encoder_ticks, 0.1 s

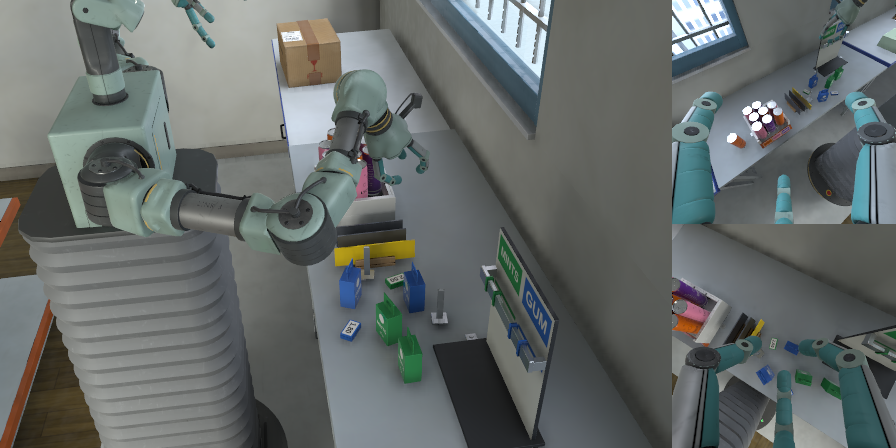R joints 88 33 -64 100 -136 106 -59, 588 -97 370, 42 31 -85, 7 -95 -31, 46, tips 0 -37 147, 24 14 147, -24 14 147. L joints 89 117 -29 127 -71 94 -95, 229 378 549, 70 -42 -58, -26 -90 34, 142, tips 0 82 147, 71 -41 147, -71 -41 147. Torso joints 474. Base. Camera 347 -1238 1047, 7 82 -57, 99 -11 -4
3052,2423,1324,3189,500,3252,1376,46,0,-37,147,24,14,147,-24,14,147,3060,3379,1721,3488,1242,3123,973,142,0,82,147,71,-41,147,-71,-41,147,474,0,0,2048

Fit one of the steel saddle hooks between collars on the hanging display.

3025,2411,1257,3121,465,3237,1360,40,0,-34,147,22,12,146,-22,12,146,3060,3379,1722,3488,1242,3123,972,142,0,82,147,71,-41,147,-71,-41,147,474,0,0,2048
